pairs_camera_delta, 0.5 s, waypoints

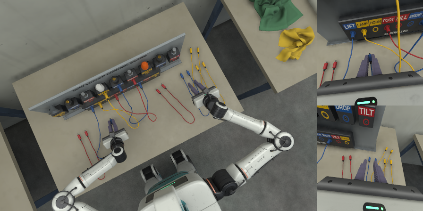R 186 -118 1152, -33 -54 78, 89 -45 6, 25. L -272 97 1226, -32 -55 77, 89 -44 5, 12. Base. Camera 1284, 0 -12 -99

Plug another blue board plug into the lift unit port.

R: position x=+0 y=+0 z=-1 rotation rx=+0.1 ry=+0.0 rz=+0.1 | L: position x=-7 y=+5 z=-110 rotation rx=-0.4 ry=-0.1 rz=-0.5 grip=-6 | base forward=+0 left=+0 turn_left=+0.0
